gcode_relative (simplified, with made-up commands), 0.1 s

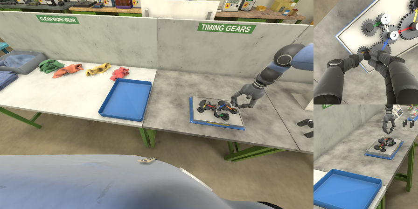R 727 -361 120, -1 0 -100, 48 88 0, 13, tips 0 -17 177, 15 19 178, -15 17 178. Base. Camera 124 18 718, 55 21 -81, 35 -93 -1

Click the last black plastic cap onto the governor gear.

G91 G1 X1.7 Y-3.2 Z-8.4 A0.0 B0.0 C0.0 S0.0
